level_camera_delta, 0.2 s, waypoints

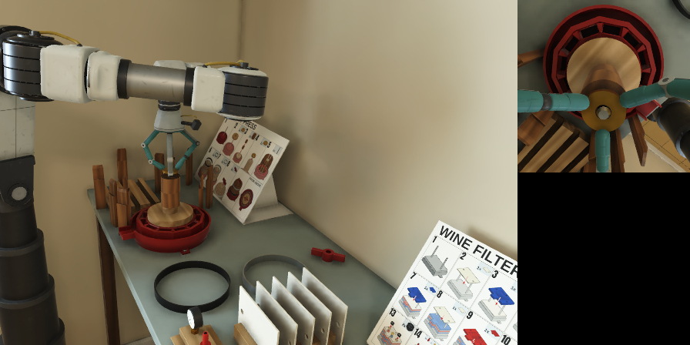R -225 493 1158, -1 100 0, -76 0 -65, 35, tips 0 -23 166, 22 12 167, -22 11 167. Base. Camera 674, 2 37 93, 100 -6 0

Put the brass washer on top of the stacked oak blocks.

R500512500500500500485t500503499i493497497m507498497 B500500500
